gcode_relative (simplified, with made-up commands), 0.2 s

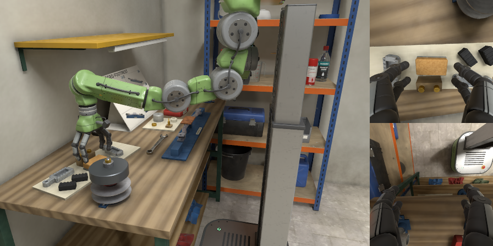R 137 -518 83, 0 0 -100, 0 100 0, 126, tips 18 -74 147, 18 74 147, -18 74 147, -18 -74 147. L 558 340 67, 0 -1 -100, 26 97 -1, 90, tips 18 53 147, 18 -53 146, -18 -53 146, -18 53 146. Base. Camera 12 1120 505, 24 -91 -35, -97 -25 -1

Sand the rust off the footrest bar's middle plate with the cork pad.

T2 G91 G1 X-1.2 Y-0.1 Z-21.6 A0.4 B-0.1 C0.0 S90.0
